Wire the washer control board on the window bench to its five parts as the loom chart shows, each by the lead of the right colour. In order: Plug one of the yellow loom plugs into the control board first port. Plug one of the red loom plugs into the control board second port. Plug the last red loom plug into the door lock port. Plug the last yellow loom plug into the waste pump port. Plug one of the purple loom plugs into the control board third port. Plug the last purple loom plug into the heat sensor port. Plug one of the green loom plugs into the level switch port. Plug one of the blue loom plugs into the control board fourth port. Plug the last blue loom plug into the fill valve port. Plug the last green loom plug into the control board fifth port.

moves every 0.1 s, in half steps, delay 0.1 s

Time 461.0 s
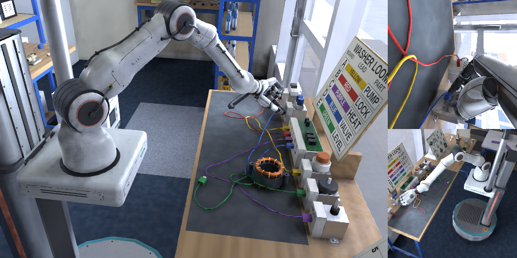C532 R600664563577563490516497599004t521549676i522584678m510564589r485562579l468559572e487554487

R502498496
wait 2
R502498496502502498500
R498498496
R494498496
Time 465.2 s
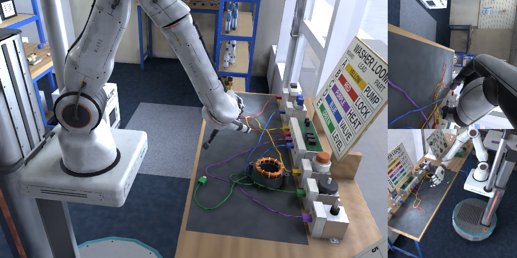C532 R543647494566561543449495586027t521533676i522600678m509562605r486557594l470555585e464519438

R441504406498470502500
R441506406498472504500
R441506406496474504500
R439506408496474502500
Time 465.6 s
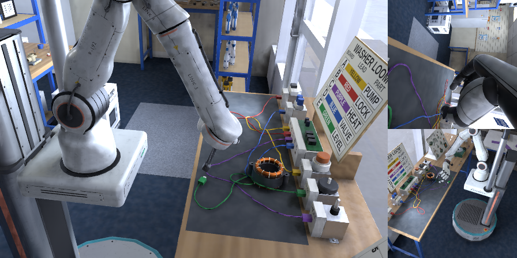C532 R528648473554561558430495571027t521533676i522600678m509562605r486557594l470555585e465519429

R439508408498476502500
R443510413498480504500
R447512421496486504500
R450514429496490502500
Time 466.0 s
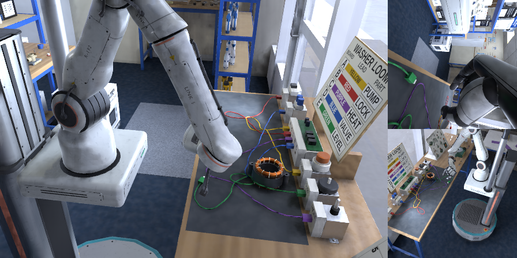C532 R516649456545561565420495560027t521533676i522600678m509562605r486557594l470555585e465521420

R457516441
R469520454
R480524473
R491524485
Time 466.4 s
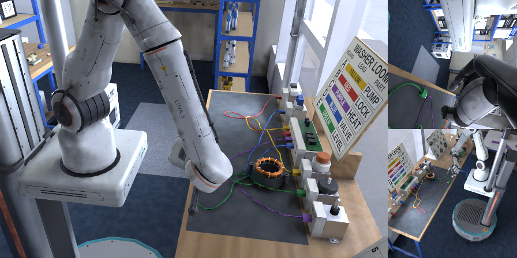C532 R508653445543562566419495558027t521533676i522600678m509562605r486557594l470555585e465523414

R494514494
R498504498
hold
hold
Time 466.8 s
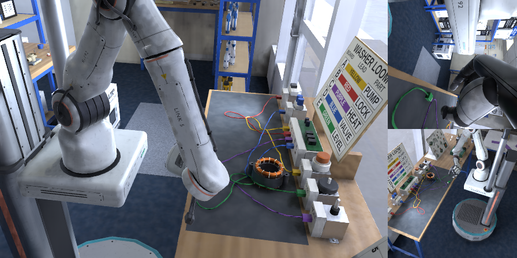C532 R507656444543562565419495558027t521533676i522600678m509562605r486557594l470555585e466524413

hold
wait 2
R500500502
hold
hold
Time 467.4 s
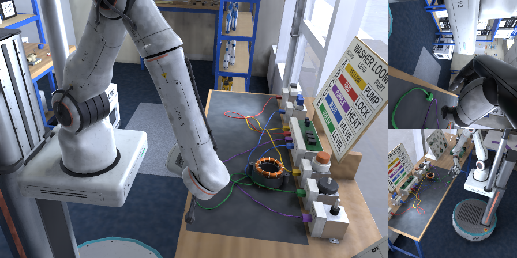C532 R507656444543563565419495558027t521533676i522600678m509562605r486557594l470555585e466524414

hold
R502514504500492500500
R505530510500486500500t501502500i500498500
R509546517500482500500t501503500i500497500r500500499
R509554519500482500500t501512498i501489498m500500497r500500497l500501497
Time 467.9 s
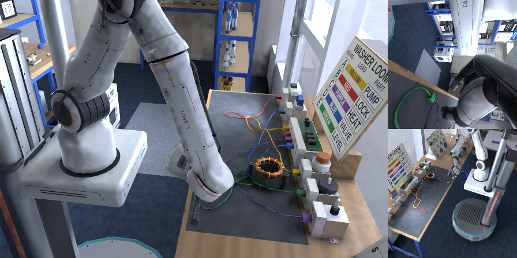C532 R508661446538563568415495552025t521534676i522600678m509562605r486557594l470555585e474528412

R507548516t500502500i500498500m500500501r500500499l501500500
R505536512t500508498i500492498m500500498r500500498l501500498
R504522508498500500500t500494501i499504501m500500502r500500502l500500502
R502514506
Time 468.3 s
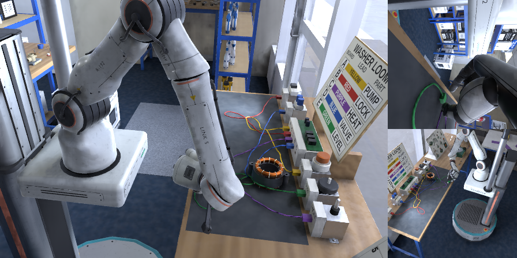C532 R510670449533562571412495546014t522542675i522592677m509562603r486557592l470555583e482535411

R500510504l500500502
R498508502
hold
hold
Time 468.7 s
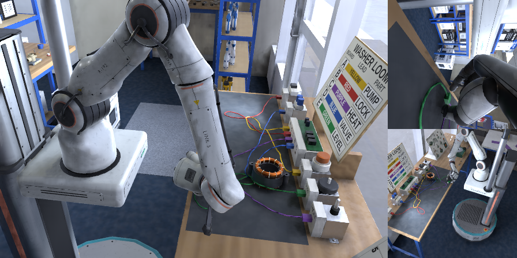C532 R510672450533563571411495546022t520536676i522597678m509562605r486557594l469555585e483535411

hold
R500500502t501504500i499495500
R502498502
Rt501504500i500495500
Rt501504500i501494500
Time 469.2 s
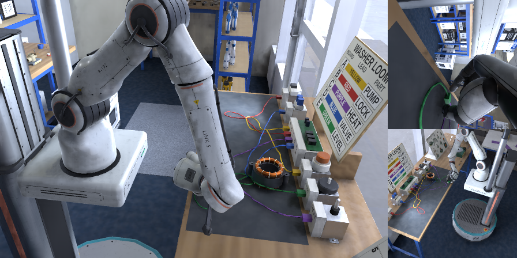C532 R510672450533563570411495546017t520539676i521593678m509562605r486557594l469555585e483535411

R498500500
Rt501503500i501494500
Rt501504500i500495500
Ri500495500
